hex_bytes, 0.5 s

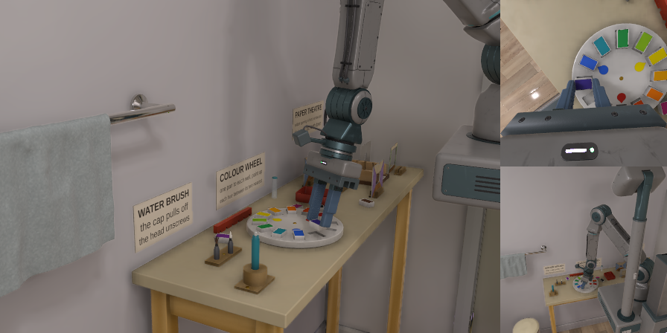R 138 351 978, -22 97 -13, -52 0 86, 30. Base. Camera 402, 0 25 97, 100 -1 0

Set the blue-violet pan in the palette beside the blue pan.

7C780A8CB8048007F4C16800800800
